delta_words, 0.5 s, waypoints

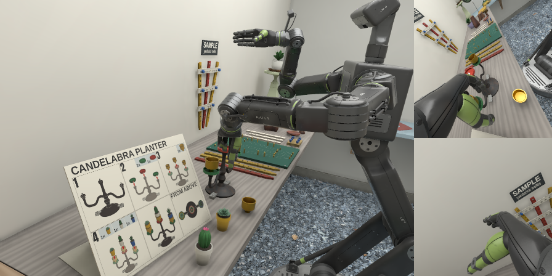R 157 -25 1386, -79 23 -56, -60 -13 79, 96, tips 15 -12 123, 21 106 124, 4 106 125, -13 107 122, -28 104 102. L 114 365 964, -1 100 0, -14 0 -99, 61, tips 15 -9 125, 24 -85 126, 6 -85 125, -10 -40 66, -21 -39 59. Base. Camera 545, 3 29 96, 100 -9 0

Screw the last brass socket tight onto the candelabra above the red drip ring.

R tipaway 0 L right 35 down 30 near 20 tipnear 1 ccw 27t500500500i500500500m500500500r500500500l500500500 B500500500
